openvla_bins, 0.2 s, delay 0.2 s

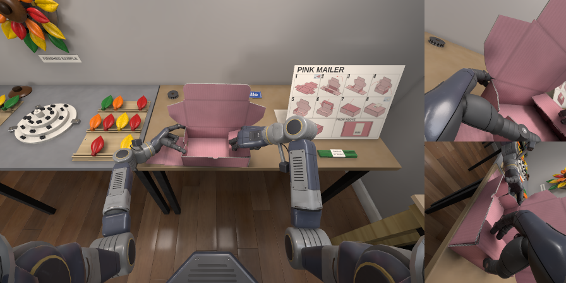R 119 22 690, -3 24 97, -100 -8 -1, 45, tips 14 17 124, 24 78 126, 6 75 125, -10 40 66, -22 39 60. L -107 -9 742, 95 15 26, -1 88 -47, 96, tips 53 25 112, 23 -110 122, 4 -105 125, -10 -37 59, -22 -37 54. Base. Head 0 52. Camera 1433, 0 -61 -79

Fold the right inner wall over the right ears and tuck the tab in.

129 129 128 128 128 128 88 129 130 127 127 127 127 128 126 127 128 128 126 129 128 126 128 128 128 128 128 128 255 120 129 129 128 128 128 128 128 128 128 128 128 128 128 128 128 128 128 128 128
